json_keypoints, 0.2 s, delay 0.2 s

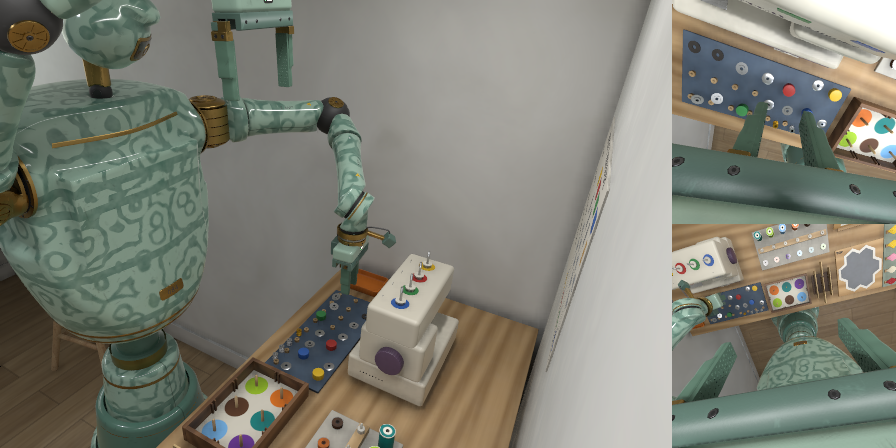R 381 11 712, 6 0 -100, 0 -100 0, 110. L 398 303 207, 0 0 -100, 11 -99 0, 35. Base. Camera 801 -520 847, -42 78 -46, 87 50 4
{"right": {"points": [374.3, 11.2, 832.2, 381.7, 76.1, 712.3, 381.2, -53.9, 712.4]}, "left": {"points": [397.6, 303.6, 326.8, 401.2, 275.6, 206.9, 395.1, 330.7, 206.7]}, "base": [0.0, 0.0, 0.000]}

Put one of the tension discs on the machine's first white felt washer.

{"right": {"points": [374.4, 10.9, 832.1, 381.8, 75.8, 712.3, 381.3, -54.2, 712.4]}, "left": {"points": [378.9, 327.0, 228.6, 380.9, 297.9, 108.9, 378.2, 353.3, 108.3]}, "base": [0.2, -0.1, 0.000]}
